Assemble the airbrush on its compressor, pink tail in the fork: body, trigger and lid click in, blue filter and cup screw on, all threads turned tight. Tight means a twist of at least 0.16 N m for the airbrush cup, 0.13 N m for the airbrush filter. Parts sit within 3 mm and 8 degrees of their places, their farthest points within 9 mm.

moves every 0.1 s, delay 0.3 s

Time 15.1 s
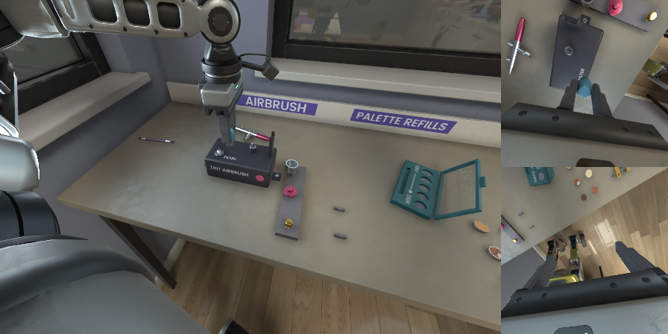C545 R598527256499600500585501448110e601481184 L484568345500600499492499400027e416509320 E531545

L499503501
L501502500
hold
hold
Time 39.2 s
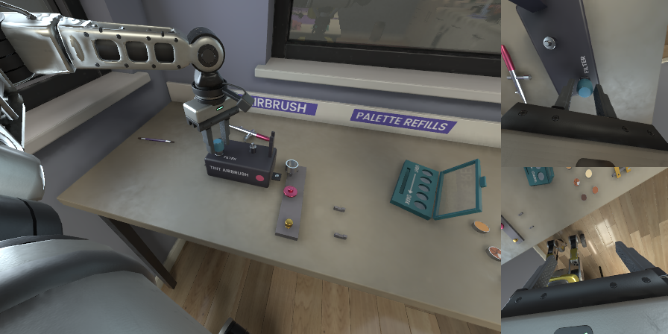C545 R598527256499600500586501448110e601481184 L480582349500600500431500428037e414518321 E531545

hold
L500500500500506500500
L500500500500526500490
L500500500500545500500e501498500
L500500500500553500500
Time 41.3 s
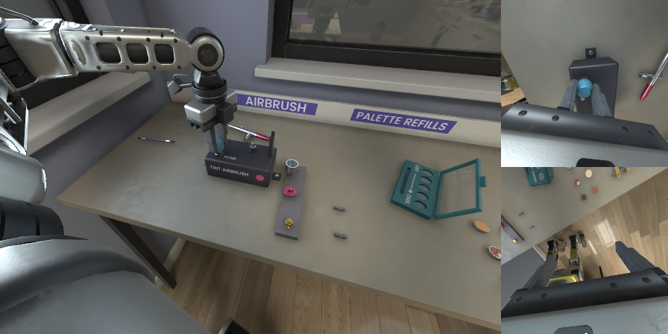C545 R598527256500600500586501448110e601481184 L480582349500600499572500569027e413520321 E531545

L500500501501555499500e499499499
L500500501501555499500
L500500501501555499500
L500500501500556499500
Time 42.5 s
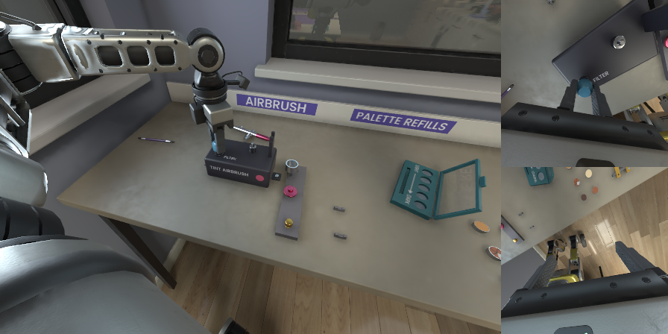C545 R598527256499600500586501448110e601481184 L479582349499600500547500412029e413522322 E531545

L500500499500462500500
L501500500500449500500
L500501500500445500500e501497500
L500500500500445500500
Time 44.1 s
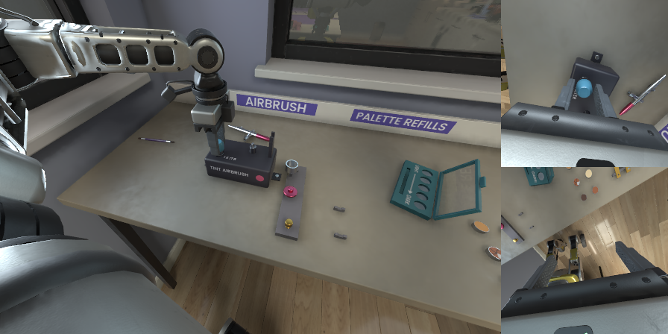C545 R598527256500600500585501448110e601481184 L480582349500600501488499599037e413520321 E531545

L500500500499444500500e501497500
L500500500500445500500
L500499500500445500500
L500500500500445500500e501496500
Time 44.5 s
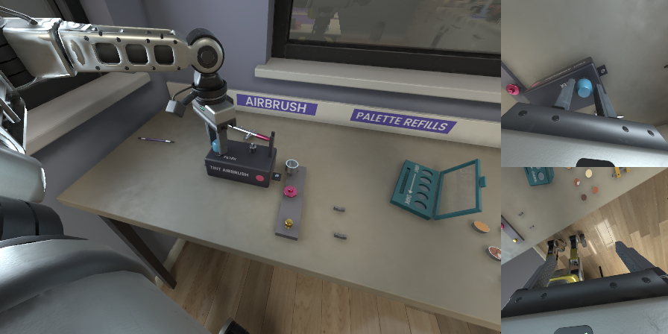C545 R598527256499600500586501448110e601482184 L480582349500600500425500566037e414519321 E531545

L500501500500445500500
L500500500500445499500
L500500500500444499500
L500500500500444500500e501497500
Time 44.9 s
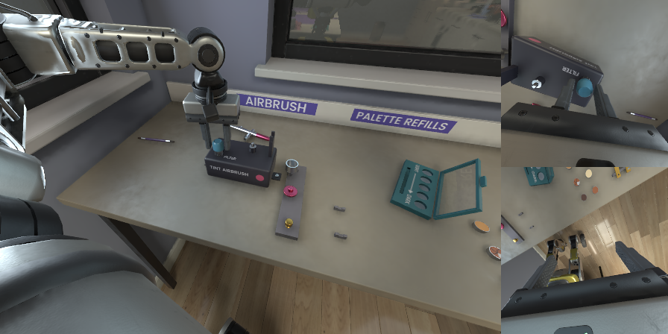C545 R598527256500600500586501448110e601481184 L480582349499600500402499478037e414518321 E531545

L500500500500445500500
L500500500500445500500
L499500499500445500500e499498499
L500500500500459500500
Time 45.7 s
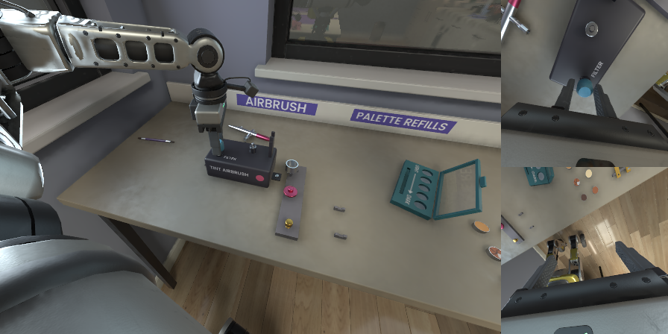C545 R598527256499600500586501448110e601481184 L480582349500600500506500400037e414517321 E531545

hold
hold
hold
L500500500500514500500
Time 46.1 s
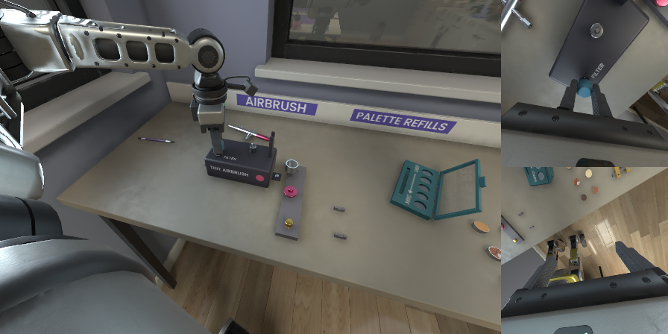C545 R598527256499600500586501448110e601481184 L480582349500600500507500400027e414517321 E531545

L500500500500537500500
L500500500500551500500e500500500
L500500500500555500500
L500500501500557500500
L500500500500479500500
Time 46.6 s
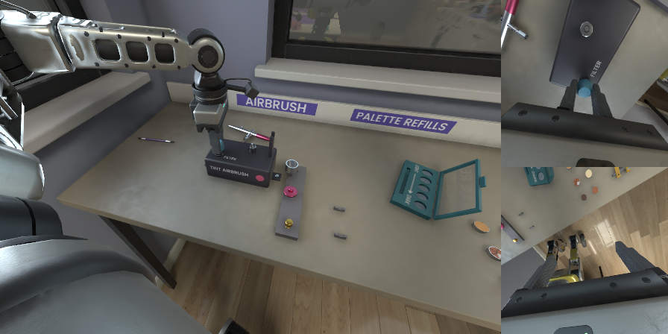C545 R598527256499600500586501448110e601481184 L480582349500600500471500404027e414518321 E531545

hold
L500500500
hold
hold
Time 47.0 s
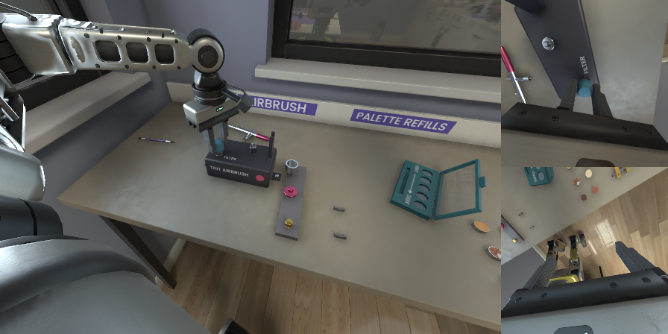C545 R598527256500600500586501448110e601481184 L479582349500600500450500413027e413519321 E531545

L500500500500521500500e501497500
L500500500500540500500
L500500500500546500500
L500500500500543500500
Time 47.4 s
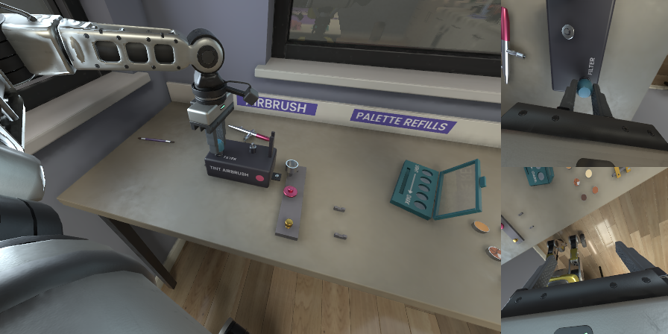C545 R598527256500600500586501448110e601481184 L479582349500600500458500409027e414518321 E531545

L500500500501528500500
hold
L500500499500506500500
hold
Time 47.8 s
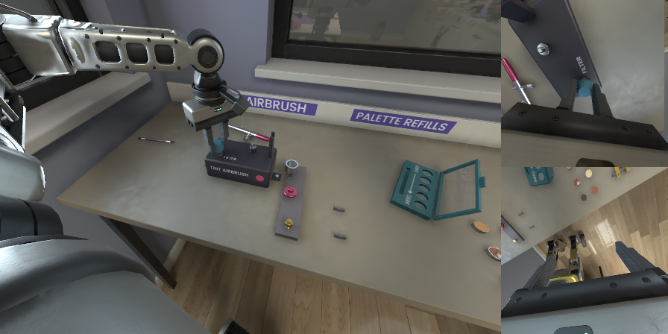C545 R598527256500600500586501448110e601482184 L479582349500600500415500448028e413519321 E531545

L500500499500505500510
hold
hold
hold
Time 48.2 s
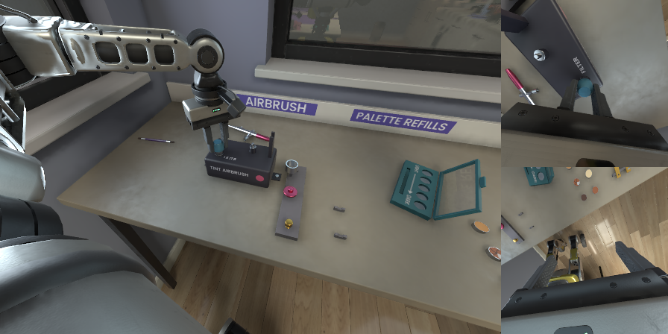C545 R598527256499600500586501448110e601482184 L479582349500600500413500451029e413519321 E531545

hold
L500497500
L500494500
L500488500500501500500
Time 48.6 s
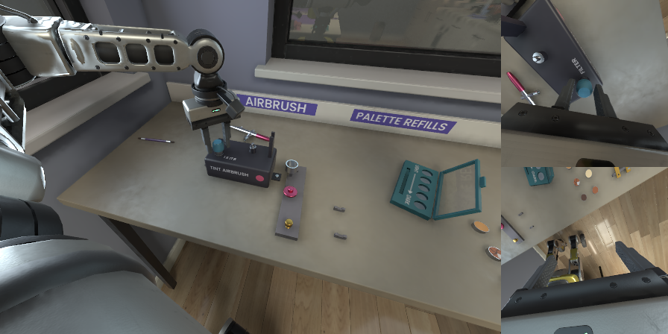C545 R598527256499600500586501448110e601482184 L479582349500600500411500454037e413519321 E531545

L500483501500504500500e502492499
L501478501500512500500
L501476501500520501497
L501477502499531501500
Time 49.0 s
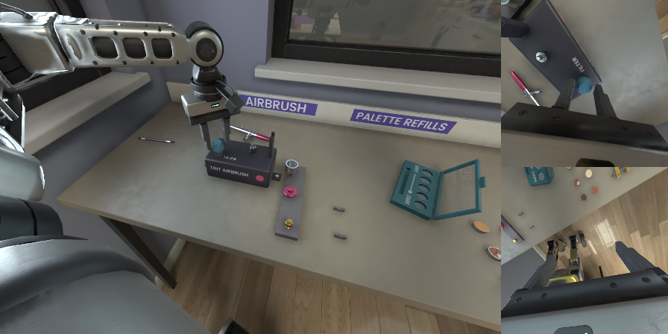C545 R598527256499600500585501448110e601481184 L479577349500600500410500457037e413517321 E531545

L502480504498540501500
L503487507498546500500e508493503
L505494510498548500500
L507502512499548500500
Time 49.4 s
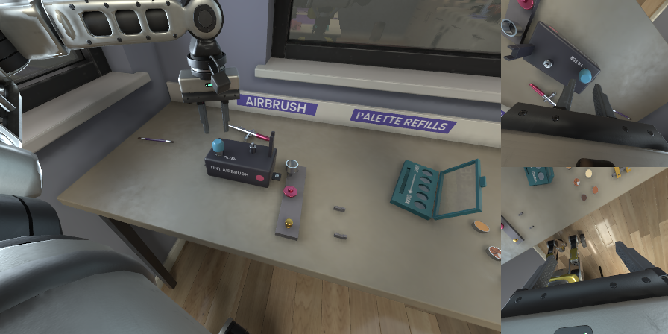C545 R598527256500600500586501448110e601481184 L480567350499600499400499500034e415515321 E531545

L508510515499549500500
L508513517498549499500
L508514517498548499500e515502508
L508514517498548499500
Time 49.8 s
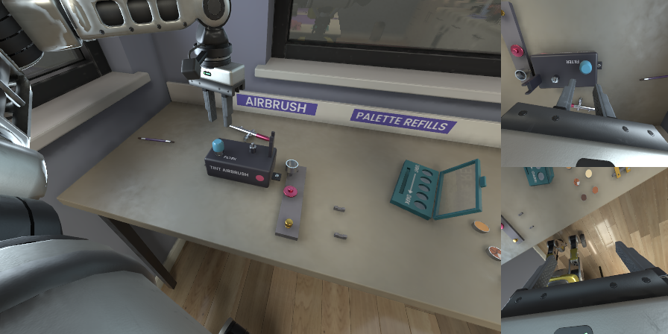C545 R598527256500600500586501448110e601481184 L483568355498600497426500567034e420514324 E531545

L508514516498549499500
L509515516498549498500
L509514517498549498500e516506507
L508514517497549498500e518505507
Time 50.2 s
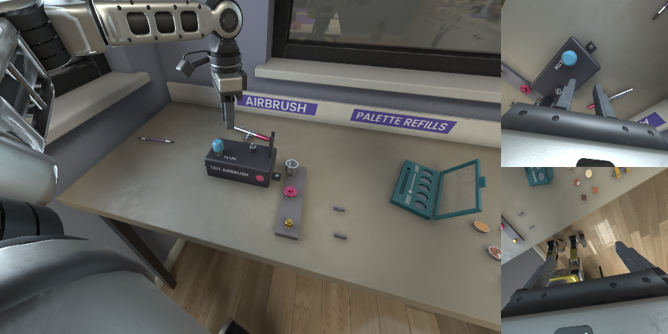C545 R598527256500600500586501448110e601481184 L486574362497600495489505599034e427517328 E531545

L508514517497548498500e519507507
L509514517497548497500e519508506
L509514517497549497500e521508506
L508514516498549497500
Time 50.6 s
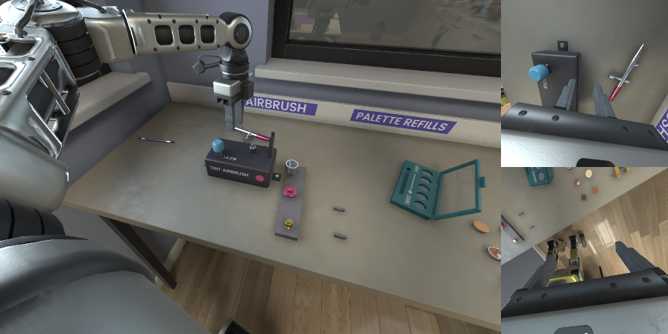C545 R598527256500600500586501448110e601482184 L490580370496600493559508581034e435520331 E531545

L508514516497549497500
L508514517497548497500
L509514517497547496500
L507514515497543496500e524508502
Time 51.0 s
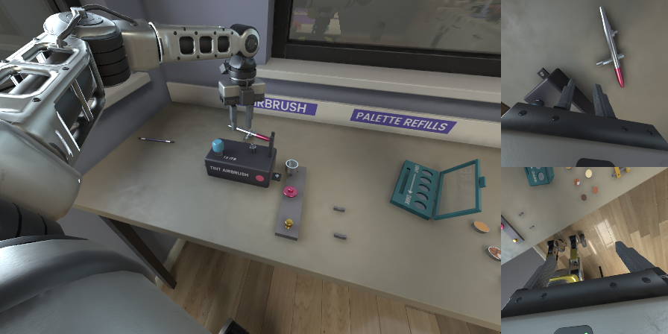C545 R598527256500600500586501448110e601482184 L494586377495599491598507520034e444524333 E531545

L506513512497537497500
L504511509499526498500
L503510505499516499500
L501507503
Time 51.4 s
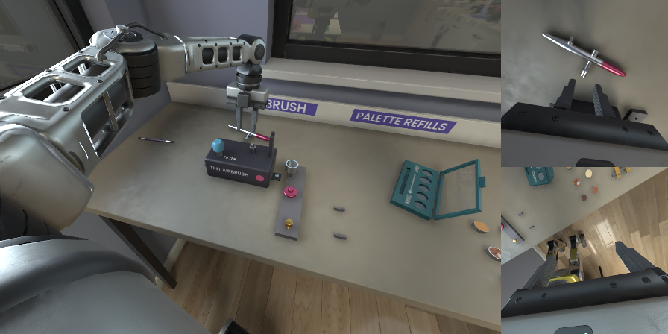C545 R598527256500600500586501448110e601481184 L497592384494599489590501457034e455529334 E531545

L501504501500502500500
L500502500
hold
hold
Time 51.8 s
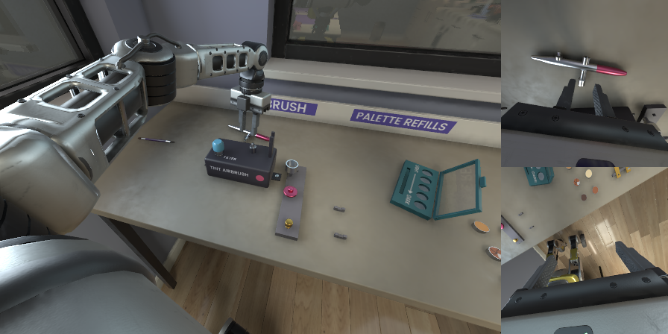C545 R598527256500600500586501448110e601481184 L498596385493599489583499444034e458531334 E531545

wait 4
L499502501500499500500
L498505502500497500500
L497509501500496500500
L497512501501497500500
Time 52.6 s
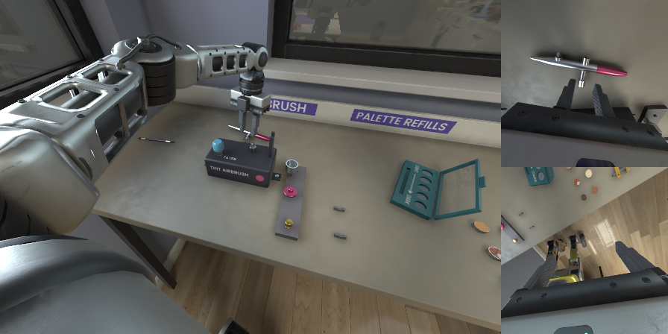C545 R598527256499600500586501448110e601481184 L498596385493599489583500445034e458531334 E531545

L497512500501498500500
L499510499
hold
L500502500
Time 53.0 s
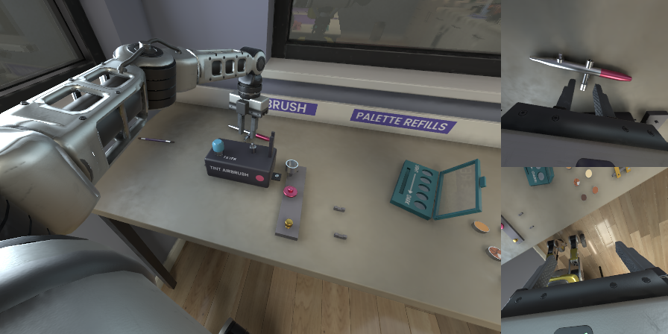C545 R598527256499600500586501448110e601481184 L496601386494599490586500449034e457534334 E531545

L500501500500500500466
hold
L500500500
hold
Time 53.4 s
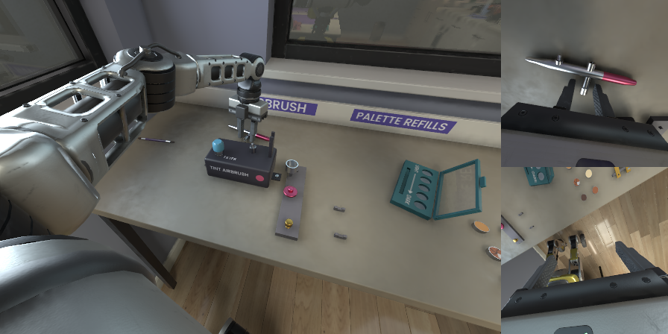C545 R598527256499600500586501448110e601481184 L496602385494599490586500449034e457534334 E531545

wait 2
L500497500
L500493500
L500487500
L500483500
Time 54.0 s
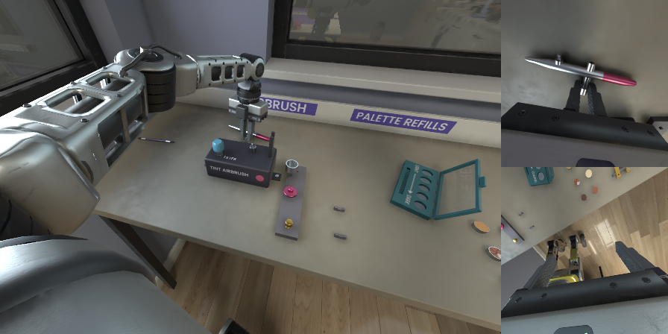C545 R598527256499600500586501448110e601481184 L496602385494599490586500449015e457534334 E531545

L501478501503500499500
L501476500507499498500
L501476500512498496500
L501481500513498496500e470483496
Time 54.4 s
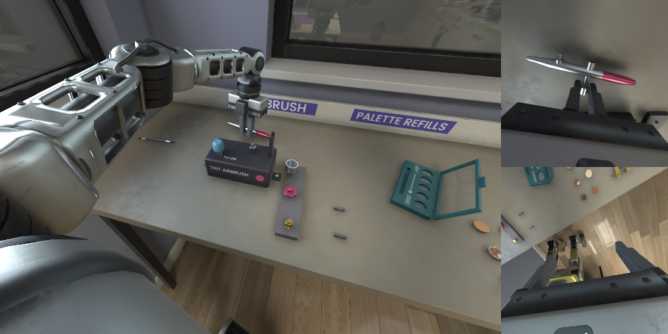C545 R598527256499600500586501448110e601481184 L496596386494599491586500449015e455531334 E531545

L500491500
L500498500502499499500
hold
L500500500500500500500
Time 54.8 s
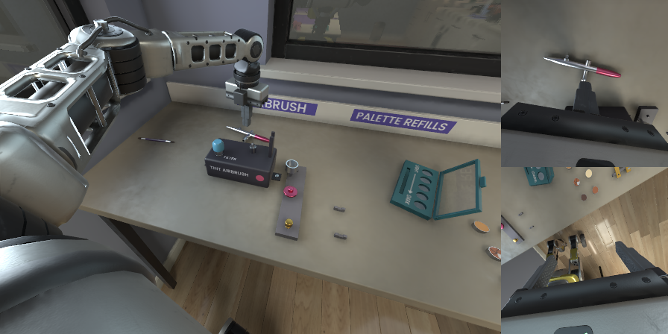C545 R598527256499600500585501448110e601481184 L497587386499600507587504451000e445524333 E531545

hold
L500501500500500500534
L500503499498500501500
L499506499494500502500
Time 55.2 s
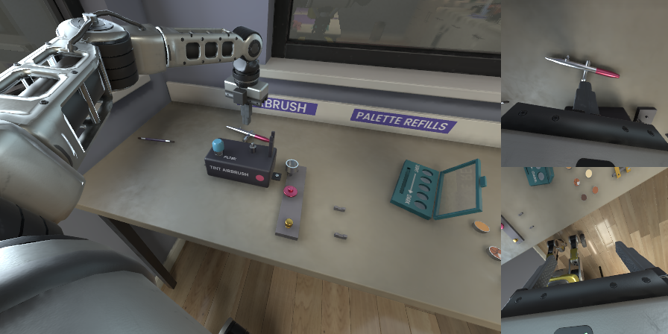C545 R598527256499600500586501448110e601481184 L497587386499600507588504452000e444524333 E531545

L499511499491501502500
L498515498490501503500
L498515498491500503500
L499513498493500502500
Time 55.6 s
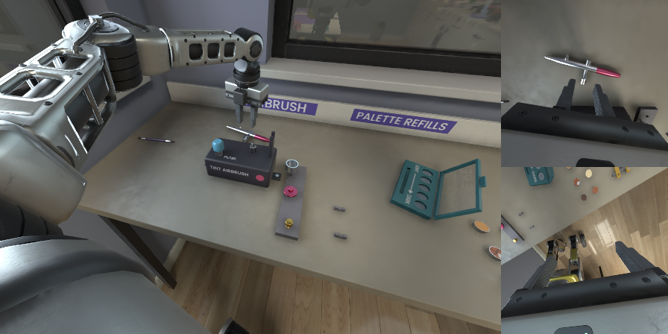C545 R598527256500600500586501448110e601481184 L497589385497600501587503452034e448526334 E531545

L500509499
L500504500
L500502500
hold
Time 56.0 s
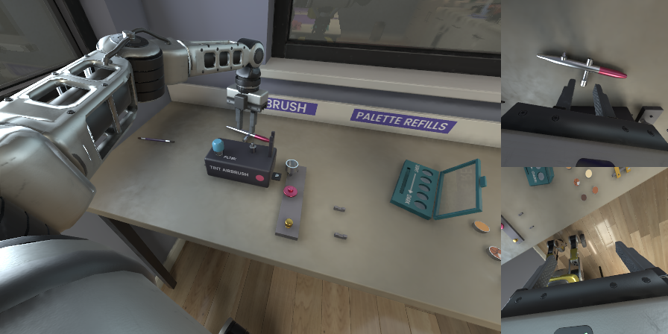C545 R598527256500600500586501448110e601481184 L496595384494599489587500451034e455531334 E531545

hold
hold
hold
hold
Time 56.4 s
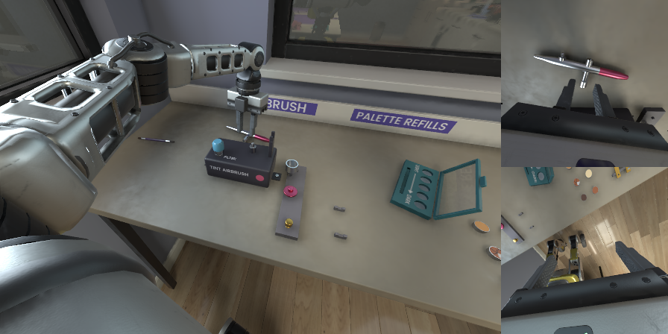C545 R598527256499600500586501448110e601481184 L496596384494599489587500451034e455531334 E531545

hold
L499502500
L499505499500501500500
L499510499
L499513499
L499512499
L499509499
hold
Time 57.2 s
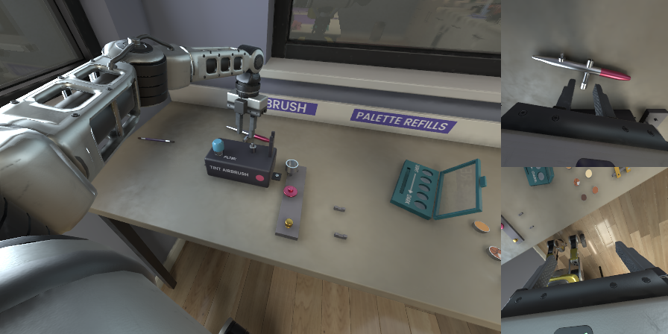C545 R598527256499600500586501448110e601481184 L495599384494599490587500450034e454533334 E531545

L500502499
L500501500500500500466
L500500500
hold
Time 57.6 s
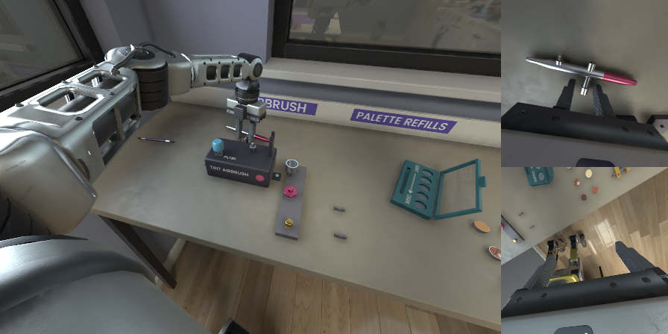C545 R598527256499600500586501448110e601481184 L495602384494599490587500450034e454534334 E531545

hold
hold
hold
L500497500
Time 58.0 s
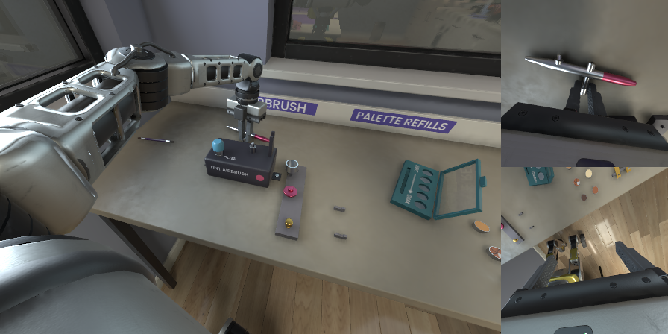C545 R598527256499600500586501448110e601481184 L495602384494599489587500450015e454534334 E531545

L500494500
L500488500
L500482500
L501478501503500499500e491486499
L501476501507499498500e482481498
L501476500512498497500
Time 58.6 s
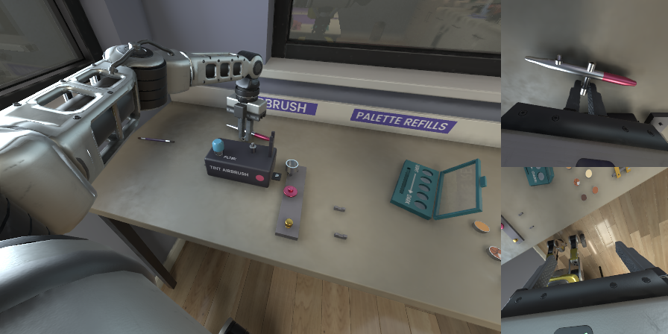C545 R598527256499600500586501448110e601481184 L495597384494599490587500450015e453532334 E531545

L501477499516497495500
L501480497519497494500
L502484493521497493500
L503488488521497493500
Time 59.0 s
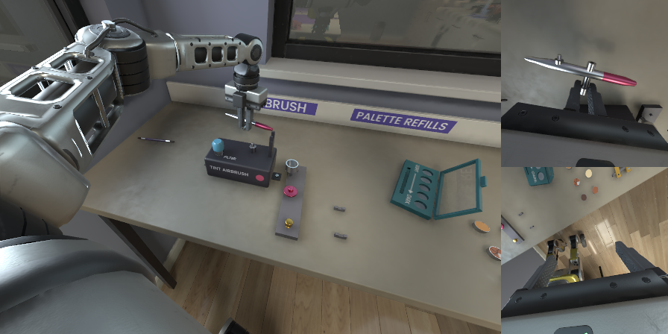C545 R598527256499600500585501448110e601481184 L496588384497600503588504452015e442524333 E531545

L504491484521497493500
L504492482521497492500
L504492481520498492500
L503492481520498492500
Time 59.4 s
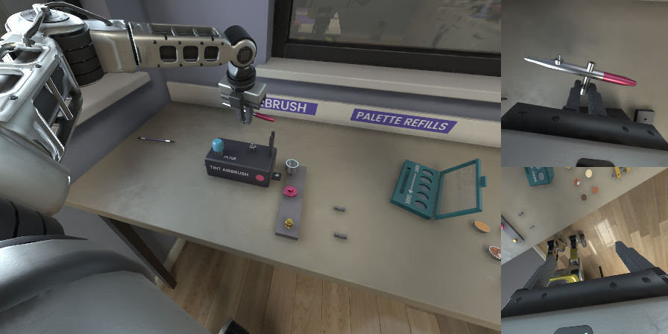C545 R598527256499600500586501448110e601481184 L496582380506594535591509459015e427522329 E531545

L503492481521498491500
L503491481521498491500
L504490481521498491500
L504490481521498491500e499508501
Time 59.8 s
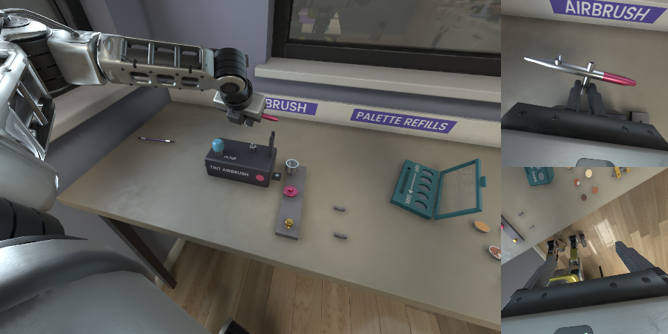C545 R598527256499600500586501448110e601481184 L498578372515577562593510465015e419524325 E531545

L503490481521498490500e504508503
L503489480521499490500
L503489480520500490500
L503491482518500491500
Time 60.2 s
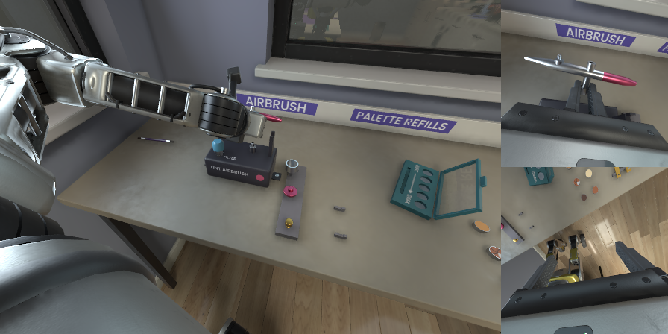C545 R598527256499600500586501448110e601481184 L499574364522551583595507471015e418528325 E531545

L502495485515500493500
L501499490511500495500
L501501494507500497500
L501503497
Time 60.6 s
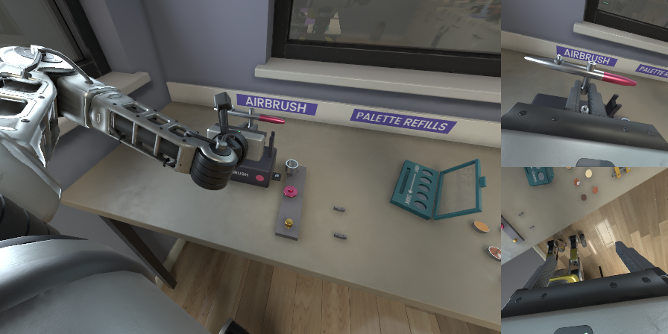C545 R598527256500600500586501448110e601481184 L500571355527522594596501472015e423534327 E531545

L501503499
hold
hold
hold
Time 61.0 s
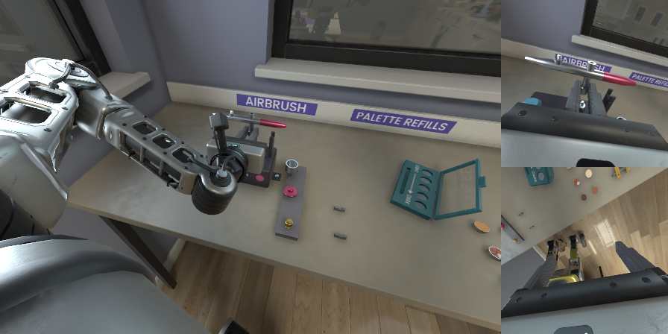C545 R598527256499600500586501448110e601481184 L501572352527513595596500472015e425537328 E531545

L500500501501500500500
hold
hold
hold
L500501499
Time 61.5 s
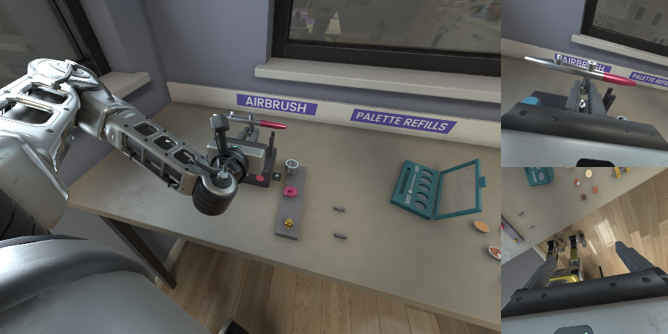C545 R598527256499600500586501448110e601481184 L501572353527512595596500472015e425537328 E531545

L500503499500500499500
L501506499500500498500
L502508499
L501508499500500499500e501510499
L500508499e499511498
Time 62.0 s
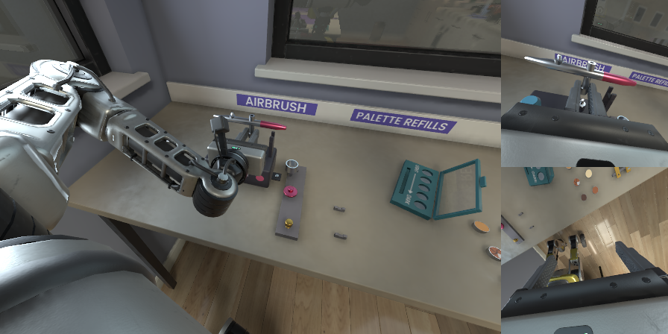C545 R598527256499600500586501448110e601481184 L501573353527512595596499472015e426538329 E531545

L500507500
L500507500
L500506500
L500507500
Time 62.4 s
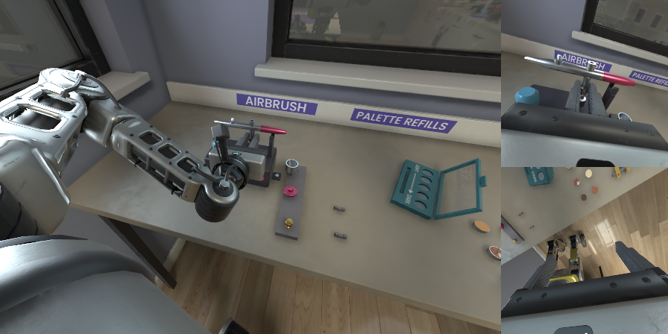C545 R598526256499600500586501448110e601481184 L501576352527512595596498473015e426541328 E531545

L499505500
hold
L499501500
hold
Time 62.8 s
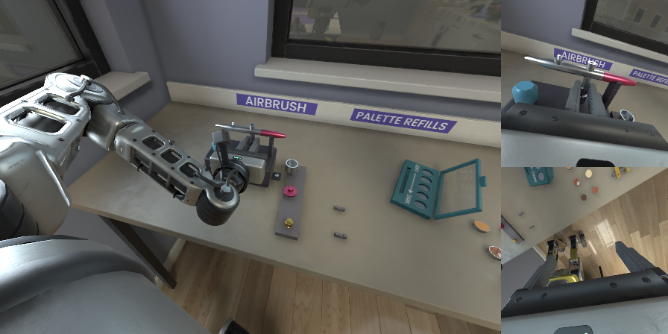C545 R598526256500600500586501448110e601481184 L501579352528512595596498472015e427543328 E531545

hold
L499505500499500500500
L499508500498500500500
L499511500497500501500
L499514500496500501500
L499518500495500501500
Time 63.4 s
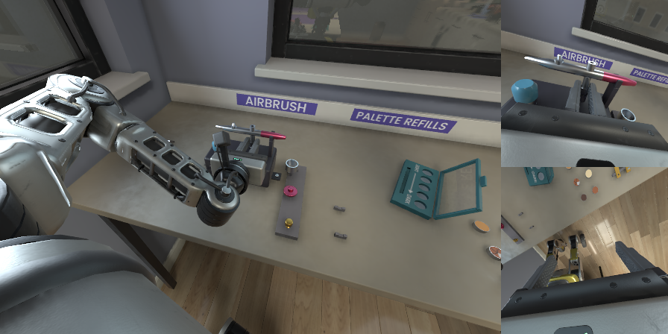C545 R598527256499600500586501448110e601481184 L501579352528511595596498472015e427543329 E531545

L498521500493500502500
L498523500
L498524500
hold
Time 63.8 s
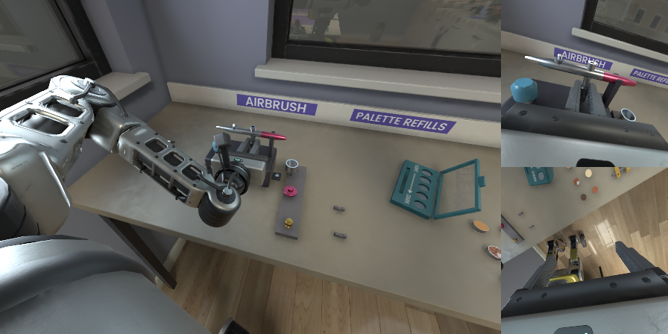C544 R598527256500600501586501448110e601482185 L502580353527510596596498473015e427544329 E531545

hold
L499516500494501503500
L499509500495501502500
L499504500497500501500
